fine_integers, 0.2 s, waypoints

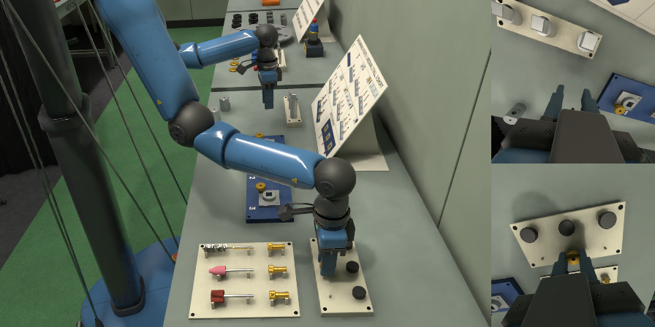R 406 -561 42, 0 0 -100, -26 -96 0, 25. L 485 107 89, 0 0 -100, -13 -99 0, 36. Base. Camera 131 -1085 707, 18 80 -57, 97 -25 -5
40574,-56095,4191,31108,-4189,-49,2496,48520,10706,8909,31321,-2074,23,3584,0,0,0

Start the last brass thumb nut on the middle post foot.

40521,-55965,5260,31107,-4304,-39,0,48472,10710,8934,31322,-2146,29,3584,-3,-3,-1
